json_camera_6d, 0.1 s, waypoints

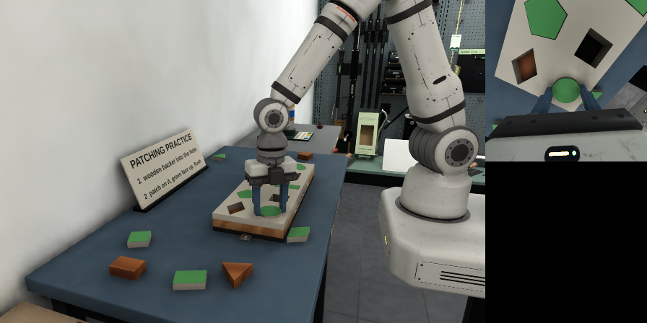R 65 112 801, 1 95 32, 96 -10 25, 54. Base. Camera 420, -1 -95 -32
{"arm": {"position": [0.065, 0.112, 0.801], "rotation": [-0.266, -0.301, 0.916, 0.964, -0.097, 0.248], "gripper": 0.054}, "base": [0.000, 0.000, 0.000]}

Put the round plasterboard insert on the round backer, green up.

{"arm": {"position": [0.065, 0.112, 0.801], "rotation": [-0.267, -0.301, 0.915, 0.964, -0.092, 0.251], "gripper": 0.064}, "base": [0.000, 0.000, 0.000]}
